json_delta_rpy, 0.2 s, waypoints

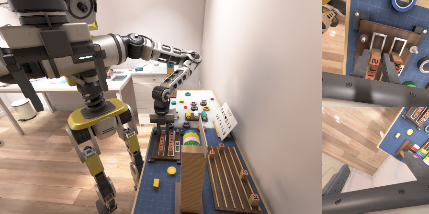R 387 -115 410, 0 0 -100, 0 100 0, 110. L 263 199 51, 0 0 -100, 71 70 0, 27. Base. Camera 708 -143 526, -69 52 -51, 63 78 -5

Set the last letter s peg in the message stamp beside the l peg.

{"right": {"position": {"x": -0.1, "y": 0.0, "z": 0.2}}, "left": {"position": {"x": 0.0, "y": 0.0, "z": 0.1}, "rotation": {"roll": -0.1, "pitch": 0.1, "yaw": 0.0}, "grip": 0.29}, "base": {"forward": 0.2, "left": 0.0, "turn_left": 0.0}}
